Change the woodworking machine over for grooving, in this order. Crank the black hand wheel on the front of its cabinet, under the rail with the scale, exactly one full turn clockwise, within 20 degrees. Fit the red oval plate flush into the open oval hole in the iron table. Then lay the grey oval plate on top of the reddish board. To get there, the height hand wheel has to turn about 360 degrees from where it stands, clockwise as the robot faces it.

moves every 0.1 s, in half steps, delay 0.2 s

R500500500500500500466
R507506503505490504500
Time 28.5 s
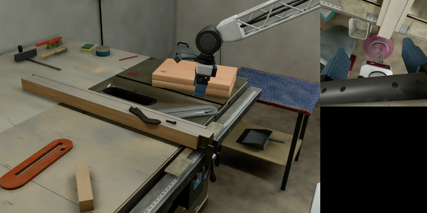C528 R542640544486599496507505600094e687526510

R520512510508476511500
R534520517516460517500
R545528522524446523500
R550534524530436526500
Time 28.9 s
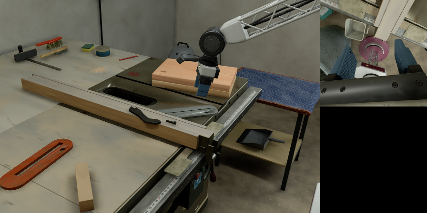C528 R546643545480598500491499600060e692526509

R554534526534434525500
R556534527541436522500
R556532527545438522500
R556534527547440518500
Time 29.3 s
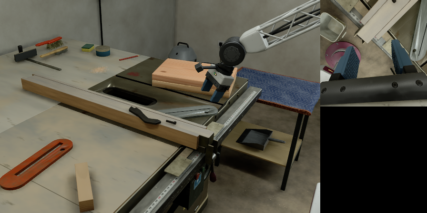C528 R557650551461591509450470582060e706527505

R556534527550442515500
R556534527555444511500
R556532527557446510500
R545528522550456506500
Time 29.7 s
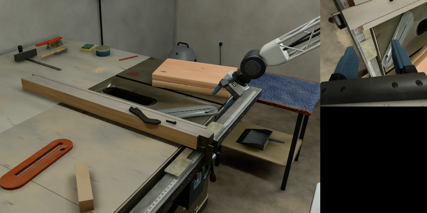C528 R568657556444580521429441539060e718529500

R531518515534472503500
R520514510523482502500
R515510510520486501500
R515510510518486500500
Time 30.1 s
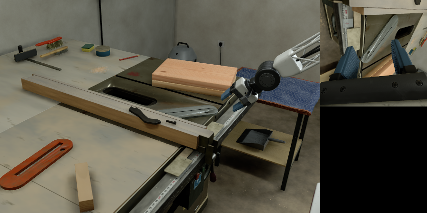C528 R576661560436572527426433503060e723531497

R515510510518486500500e518520491
R515512510520488501500e529536485
R514510507517488502500e536546482
R513508506515490501500e536548482
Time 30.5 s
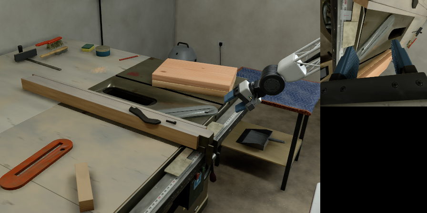C528 R579663562433568530427433486060e726535496

R513508506516490499500e535548483
R510508507516492499500
R510508507515492501500e528544484
R510508507516490499500e522534486
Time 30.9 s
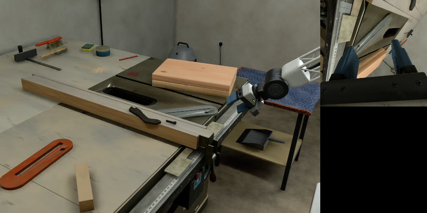C528 R581665563431564533428436474060e733545492

R511510505516490499500e519534487
R511508505513492500500e524538487
R511510505516492499500e522538486
R513510506519490498500e528546483
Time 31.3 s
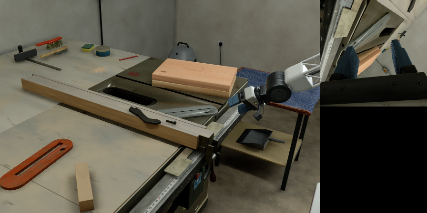C528 R583667564429561535430440462060e737552489

R514514507521488497500e532560480
R514514509523488498500e535566479
R514514509523488498500e530562479
R514512509524488496500e527558480
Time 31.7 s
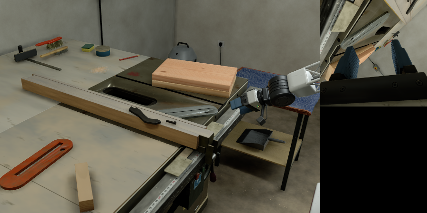C528 R586670565427557538432447448060e743563485

R513514506522488495500
R512514508524488496500
R514518509527488495500
R514518509527488495500
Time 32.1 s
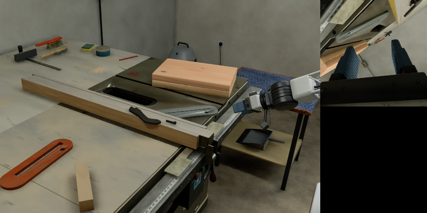C528 R588673567425552540436459434060e748575481

R514518509527486495500
R514518509528486493500
R512516508523490493500
R506512505518494495500
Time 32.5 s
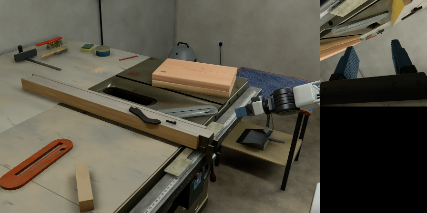C528 R591677569423547543442476422060e753589477

R505510504515494496500
R505510503512494497500
R507512503512494497500
R506510505513494495500e506520492
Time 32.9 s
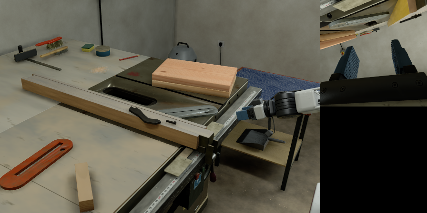C528 R592679570422545544446488417060e756597475

R505510504513494495500e500510496
R505510503512494497500e499504497
R505510503515494496500e499502497
R506510505515494496500e496500498
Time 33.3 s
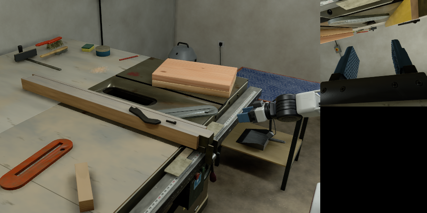C528 R593681571421543545449497414060e756600473

R507516508521492493500e495502497
R510526511532488489500e489502499
R512534512542486487500e481492502
R512538512545484484500e470476508
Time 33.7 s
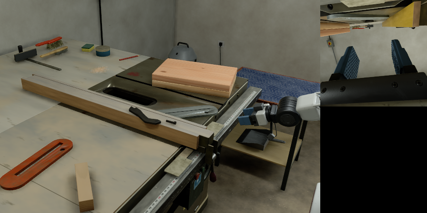C528 R595685573421538547456517412060e755600473

R511542514550482480500e457462515
R511548514552482479500e457478515
R510554516558480477500e467512509
R507562519565478471500e472536507
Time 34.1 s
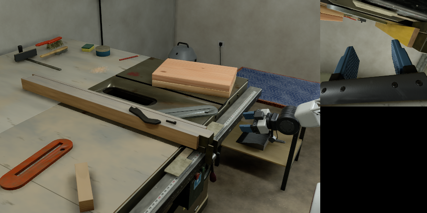C528 R597693575420533550470549418060e747595475

R503562517564480473500e460518518
R500556513558484477500e443486535
R499552511551486478500e432466545
R498550513548486479500e426464548
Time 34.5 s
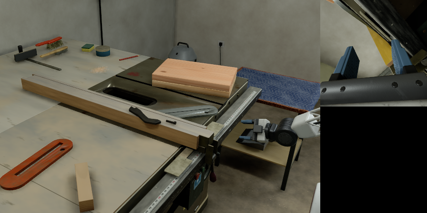C528 R598706578418526551492584446060e739597479

R497548512545488480500e424468552
R497548510544490481500e422472556
R497546510544490481500e421476557
R497544512544490481500e421482557
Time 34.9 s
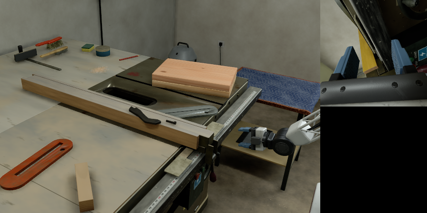C528 R598716581417521552510597476060e723590490

R495542511542492482500e423486558
R496544509541492484500e422492560
R496542509543492485500e421496562
R496542509543494485500e421502562
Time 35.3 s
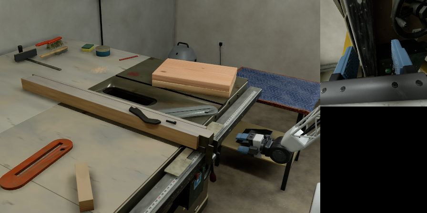C528 R597725583416516552523597508060e707587503

R497542510543494485500e423506563
R497542510543496485500e423512563
R497542510542496487500e425516564
R496542509542498487500e425522564
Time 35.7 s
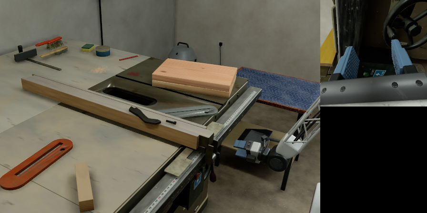C528 R596734585415509553533586538060e691588516

R498538508539498488500e431524560
R497536507537498489500e438526555
R497526505526500492500e457520539
R499512502512500497500
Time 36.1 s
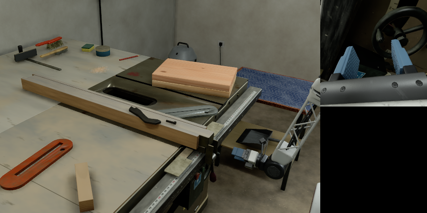C528 R596742587415502553539568561060e676593528

hold
hold
hold
R481506507500500500490e471500519
R460512514e445504536
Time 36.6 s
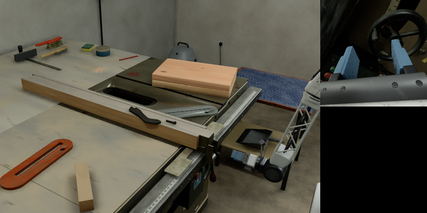C528 R596743587415500553540564565060e674594531

R444518520499500502500e441514536
R436518522e449522527
R440514524497500501500e449516528
R449510522e443504535
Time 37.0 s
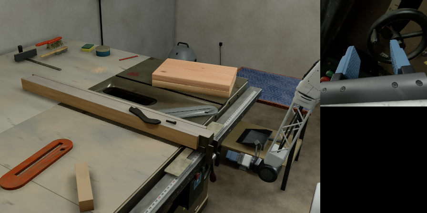C528 R587746590415500553540565565050e663597537

R458506522e442498538
R459502525e444498537
R460500523e461500526
R466500519
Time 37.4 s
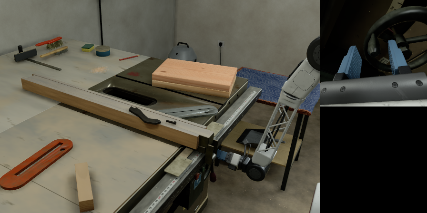C528 R576748595415500553540566564050e651597545

R481500511
R494502504
hold
R500500500500500500469
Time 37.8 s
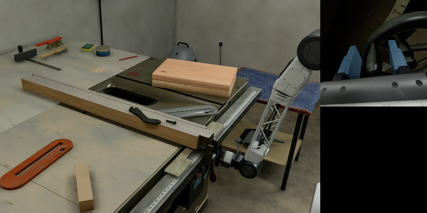C528 R571748599415500553540566564050e648598546

hold
hold
hold
hold
hold
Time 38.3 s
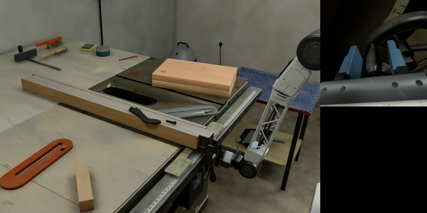C528 R571748599415500553540566564033e648598546

hold
hold
R500498500500500500495
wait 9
R505496509494500504500
R511498519487500509500
R520500532474500516500
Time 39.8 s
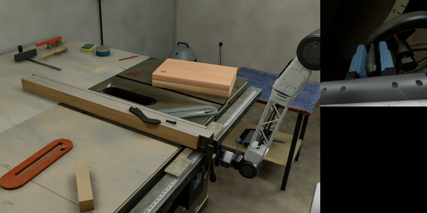C528 R571748599415500553540566564023e648598547

R526504543468500520500
R533514551465502523500
R534524554462502524500
R533536551457502524500
